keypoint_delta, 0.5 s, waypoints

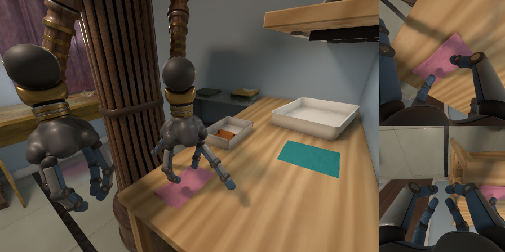R -238 290 296, 20 97 -17, 98 -18 10, 33, tips 0 -26 179, 25 0 179, 0 26 179, -26 0 179. L -22 333 431, 2 100 -2, 63 0 78, 59, tips 0 40 179, 145 0 159, 0 -39 179, -146 0 157. Base. Camera 1178, -1 40 92, 100 4 0

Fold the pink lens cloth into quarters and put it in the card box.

R500500500504499501496501500t500500500i500500500m500500500r500501501 L501528493500500507491500504t500500500i502500499m500500500r500500500 B500500500
